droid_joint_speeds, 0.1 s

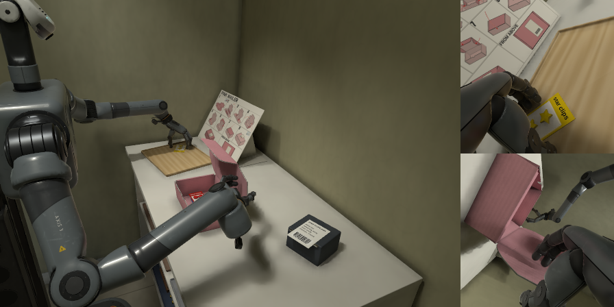R joints 3 40 4 109 111 -61 -149, 580 -207 165, 87 47 -15, -48 88 -2, 50, tips 17 13 124, 27 80 125, 6 80 124, -16 80 121. L joints 17 60 -11 71 84 -57 -39, 584 520 22, 1 0 -100, -90 44 -1, 68, tips 17 -5 124, 27 -89 125, 6 -89 124, -16 -89 121. Torso joints 633. Base. Camera 180 -947 681, 39 82 -42, 91 -42 3

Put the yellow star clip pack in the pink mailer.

[0.00, 0.00, 0.00, 0.00, 0.00, 0.00, 0.00, 0.48, 0.000, 0.000, 0.000, 0.000, 0.000, 0.000, 0.000, 0.000, 0.000, 0.000, 0.000, 0.000, 0.01, 0.00, 0.00, -0.01, 0.00, 0.00, -0.01, 0.48, 0.000, -0.050, 0.000, -0.005, 0.047, 0.000, 0.000, 0.045, 0.000, 0.005, 0.046, 0.000, 0.000, 0.000, 0.000, 0.00]
